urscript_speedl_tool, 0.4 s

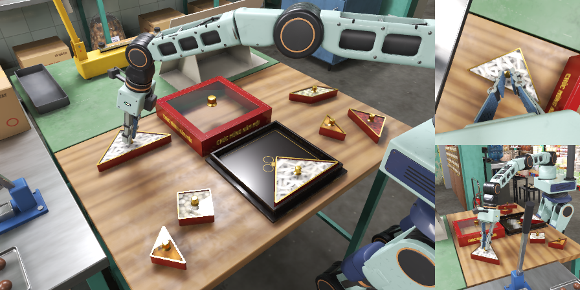R -264 597 765, -31 94 10, 29 0 96, 15. Camera 656, -1 64 77, 100 2 0

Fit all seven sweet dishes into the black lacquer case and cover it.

speedl(in_tool([0.008, 0.000, -0.038, -0.01, 0.00, 0.02]), a=5)
rq_move(254)
